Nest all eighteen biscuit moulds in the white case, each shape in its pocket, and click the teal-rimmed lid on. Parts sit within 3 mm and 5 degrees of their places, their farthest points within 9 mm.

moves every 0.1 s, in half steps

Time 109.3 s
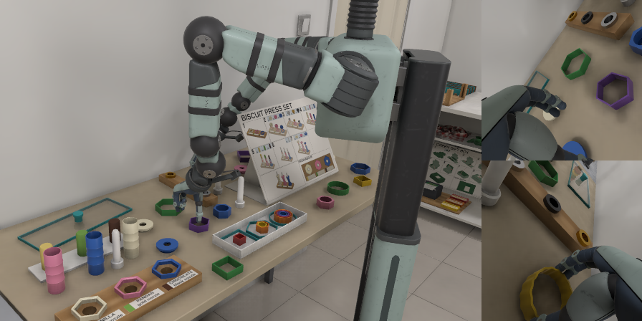C522 R477661633500600500418500442060t512501605i520573606m505574605r492534550e538557649 L473645520500600500569500428066t513500605i520421605m505421605r492466555e485529487

R503452495499494502500
R503430490502486501500r500501498
R505410483502480501500e516438510
R508400471500474500500e520434510
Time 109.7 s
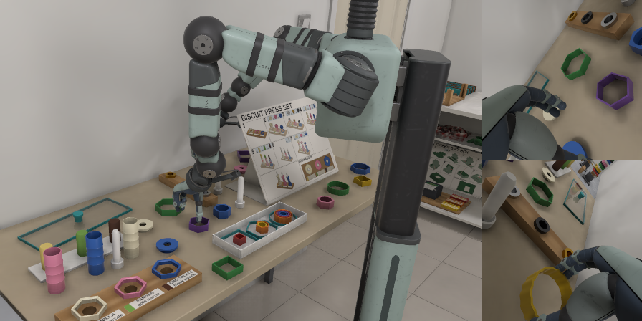C522 R477646630499600500425499434060t512501605i520573606m505574605r492535548e541547651 L473645520500600500569500428066t513500605i520421605m505421605r492466555e485529487

R513400458500470500500e517436505
R515408444501466498500t501510501r500501499
R518416432501466498500
R519424422500468500500
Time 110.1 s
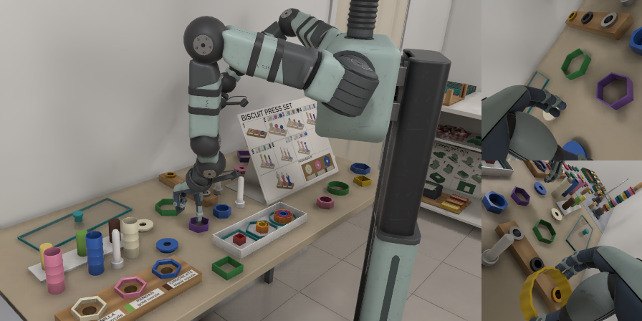C522 R480627618499600500443500418060t513501605i520573606m505574605r492536547e544534651 L473645520500600500569500428066t513500605i520421605m505421605r492466555e485529487

R521434415500470500500
R523444407500474500500
R526452403500480500500
R529458402500486500500
